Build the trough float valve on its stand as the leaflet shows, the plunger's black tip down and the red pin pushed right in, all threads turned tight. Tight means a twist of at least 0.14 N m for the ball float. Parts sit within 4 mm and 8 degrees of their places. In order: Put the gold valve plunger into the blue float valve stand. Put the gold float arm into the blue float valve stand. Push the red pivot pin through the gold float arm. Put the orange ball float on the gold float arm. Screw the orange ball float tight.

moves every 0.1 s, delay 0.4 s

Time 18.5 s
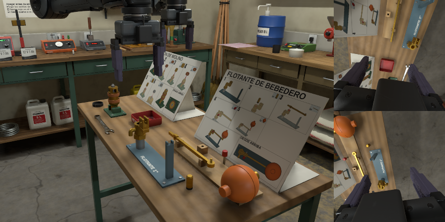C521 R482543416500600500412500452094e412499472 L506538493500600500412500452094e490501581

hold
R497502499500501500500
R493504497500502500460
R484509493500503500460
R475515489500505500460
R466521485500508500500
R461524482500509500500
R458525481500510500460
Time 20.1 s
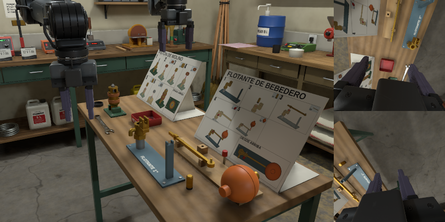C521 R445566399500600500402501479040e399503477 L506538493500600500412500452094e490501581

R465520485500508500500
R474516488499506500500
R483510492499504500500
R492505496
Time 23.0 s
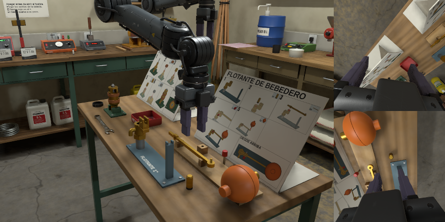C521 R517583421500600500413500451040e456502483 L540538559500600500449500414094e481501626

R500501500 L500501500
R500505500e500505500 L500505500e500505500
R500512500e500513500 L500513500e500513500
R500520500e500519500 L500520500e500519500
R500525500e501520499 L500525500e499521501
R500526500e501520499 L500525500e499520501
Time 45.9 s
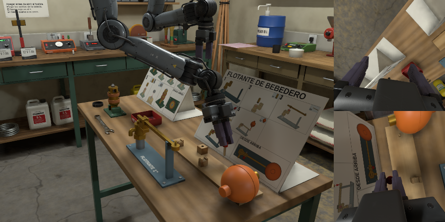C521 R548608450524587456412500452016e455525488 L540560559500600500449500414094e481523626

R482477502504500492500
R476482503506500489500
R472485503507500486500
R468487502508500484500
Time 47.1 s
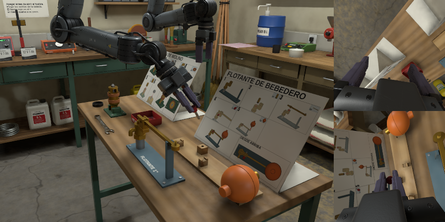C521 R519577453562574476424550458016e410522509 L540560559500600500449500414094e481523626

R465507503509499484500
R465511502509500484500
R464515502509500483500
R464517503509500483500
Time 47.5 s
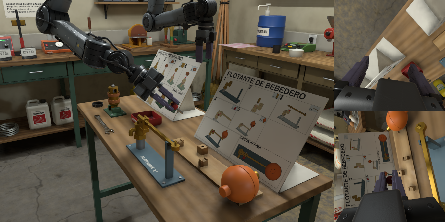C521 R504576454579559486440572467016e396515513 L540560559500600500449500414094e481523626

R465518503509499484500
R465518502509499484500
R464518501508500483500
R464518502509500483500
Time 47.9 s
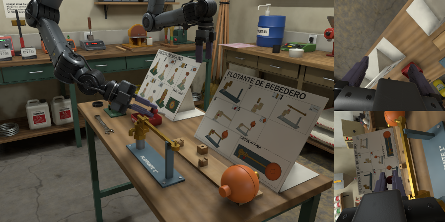C521 R488582456592540493460589478016e388511511 L540560559500600500449500414094e481523626

R467517503509500484500
R478514503507500488500e518505457
R490510505504500492500
R499505506502500496500
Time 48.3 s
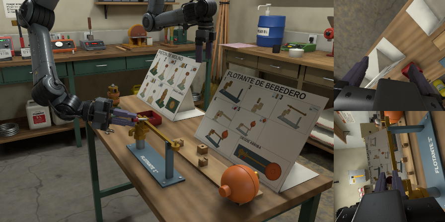C521 R472590457599516497484598490016e388512499 L540560559500600500449500414094e481523626

R504501504
R504500503
R504500503
hold
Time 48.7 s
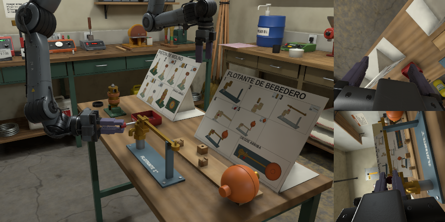C521 R463595458600501498499600499016e395514481 L540560559500600500449500414094e481523626

hold
hold
R502500501
R504501503500499500500
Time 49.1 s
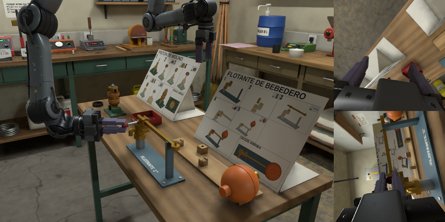C521 R465595460600500498500600500016e395515482 L540560559500600500449500414094e481523626

R505501504
R506500503
R507500504
R508500504
R508500504
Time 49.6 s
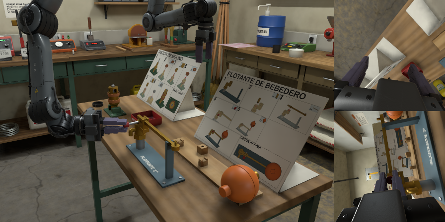C521 R466595460600500498500600500016e396515482 L540560559500600500449500414094e481523626

R508500505
R508500505
R507500504
R507500504
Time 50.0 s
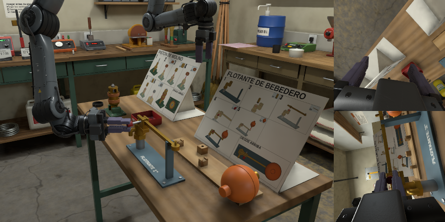C521 R469595462600500499500600500016e396516484 L540560559500600500449500414094e481523626

R508500505
R508500505
R506500503
hold
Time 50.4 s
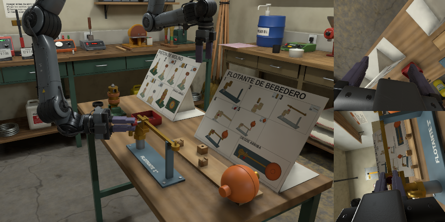C521 R472596464600500499500600500016e397516486 L540560559500600500449500414094e481523626

hold
hold
hold
R501500501
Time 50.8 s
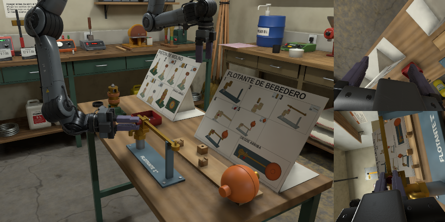C521 R475596466600500499500600500016e398517488 L540560559500600500449500414094e481523626

hold
R502500501
hold
hold
R502500501500499500514
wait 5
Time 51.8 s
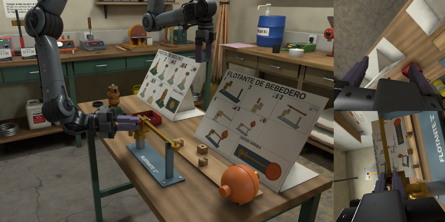C521 R475596466600500499500600499016e398517488 L540560559500600500449500414094e481523626

hold
hold
R494500500
R486499500500501500517
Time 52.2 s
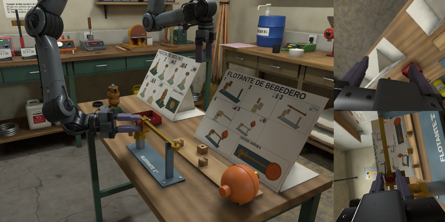C521 R476596466600500499500600500030e398517488 L540560559500600500449500414094e481523626

R480496497501501501500
R483491493502502502500
R500481485504504505500
R516472479506505508500
R523467474506506510500
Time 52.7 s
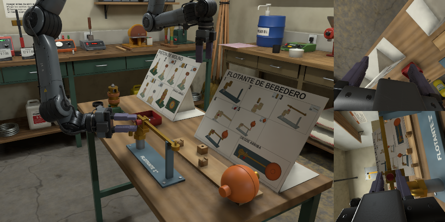C521 R472595466600500499500600500030e396516488 L540560559500600500449500414094e481523626

R525465471506507510500
R525464470507508510500
R526465472507508510500e505499522
R526465472506508510500e507501513
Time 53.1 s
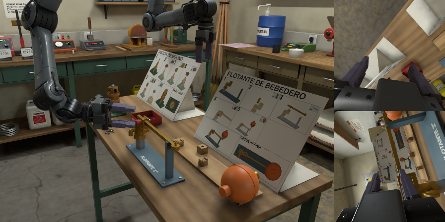C521 R474586459599510493491599507047e390513500 L540560559500600500449500414094e481523626

R526466472507507509500
R526472473507507509500
R526479472506507510500
R525489473507507510500
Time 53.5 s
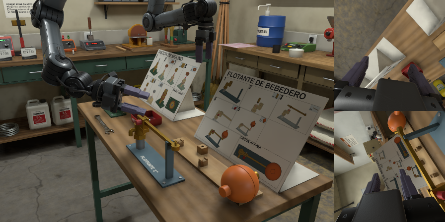C521 R484572448596525485478596518047e391512514 L540560559500600500449500414094e481523626

R525500474507507509500
R525512474506507509500
R525522475506507510500
R524532475507507510500
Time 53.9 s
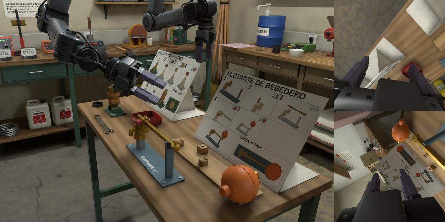C521 R495560435589540478467589530047e396515513 L540560559500600500449500414094e481523626

R523538475507507510500
R523541475506507510500
R523541475506507510500
R523541476507507510500
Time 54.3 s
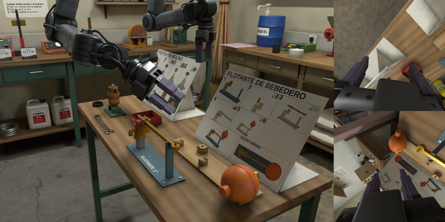C521 R508566422578557474457579544047e406521502 L540560559500600500449500414094e481523626

R523541476507507510500
R523541476506507509500
R523540476506506509500
R522538479505505508500
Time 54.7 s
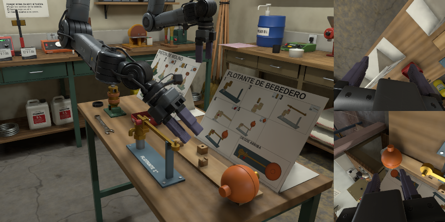C521 R518584411566570473452567557047e422525491 L540560559500600500449500414094e481523626

R520534482504504506500
R515528489502503504500
R511520493
R507514497
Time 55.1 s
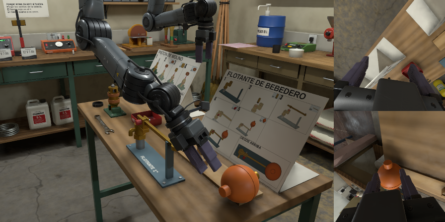C521 R528602401553581475449554567047e441524477 L540560559500600500449500414094e481523626

R504509498
R502505499
hold
hold
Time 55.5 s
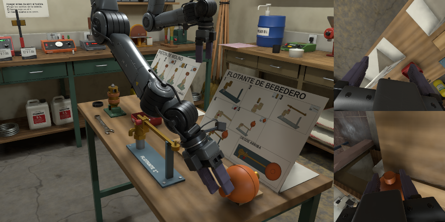C521 R535613396549584475449550570047e456518465 L540560559500600500449500414094e481523626

hold
hold
R500500498
R499500497501500499460
R499500497501500499460
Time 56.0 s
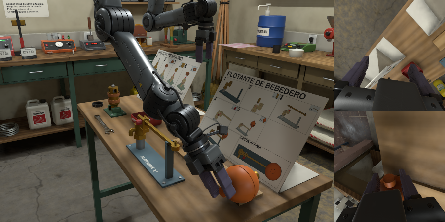C521 R535615395548584475449550570047e460516463 L540560559500600500449500414094e481523626

R499500499500500500460
hold
hold
R501500500500500500466
hold
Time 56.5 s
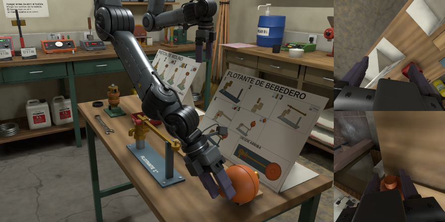C521 R535615395549584476450550571047e461515461 L540560559500600500449500414094e481523626

hold
hold
hold
hold
